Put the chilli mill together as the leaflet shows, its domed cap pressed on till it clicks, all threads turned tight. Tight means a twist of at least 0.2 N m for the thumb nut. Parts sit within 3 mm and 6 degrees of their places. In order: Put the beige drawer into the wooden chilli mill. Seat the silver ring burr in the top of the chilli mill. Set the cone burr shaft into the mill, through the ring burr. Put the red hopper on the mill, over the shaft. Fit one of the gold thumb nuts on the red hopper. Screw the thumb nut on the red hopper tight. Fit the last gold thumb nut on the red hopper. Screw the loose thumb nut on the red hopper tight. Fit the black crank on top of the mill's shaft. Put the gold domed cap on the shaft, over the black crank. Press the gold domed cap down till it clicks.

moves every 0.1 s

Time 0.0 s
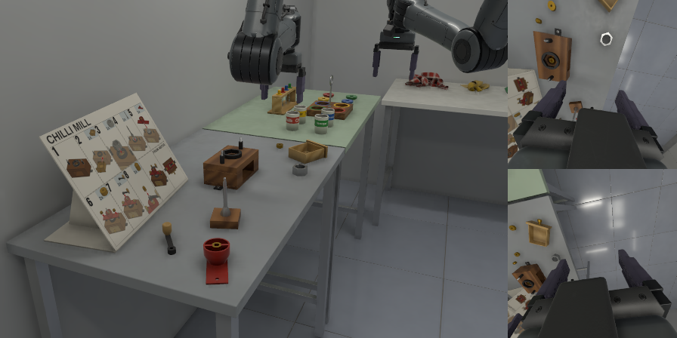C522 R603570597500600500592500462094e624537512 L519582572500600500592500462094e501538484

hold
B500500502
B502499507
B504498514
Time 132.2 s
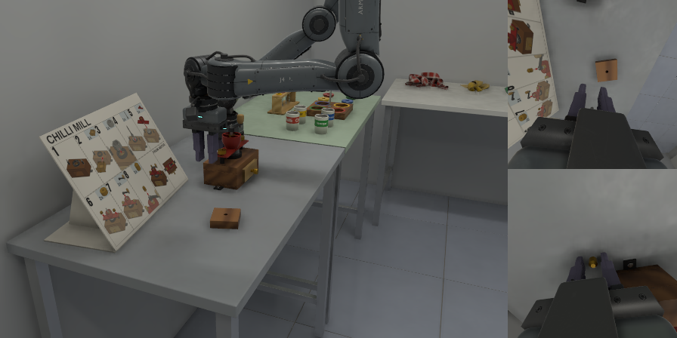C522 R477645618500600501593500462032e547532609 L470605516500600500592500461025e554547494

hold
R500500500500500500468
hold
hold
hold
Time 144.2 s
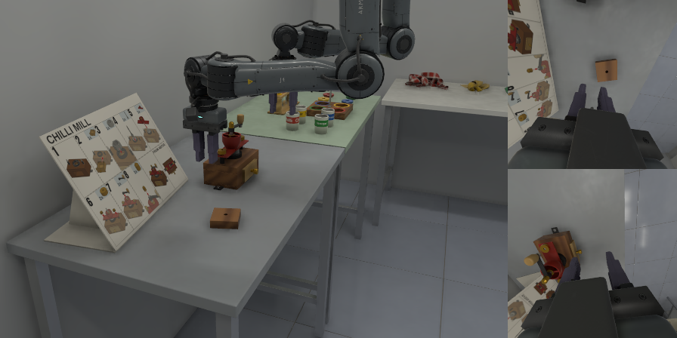C522 R520594584500600500592500462050e605546613 L470605515500600500592500461025e554547494

done
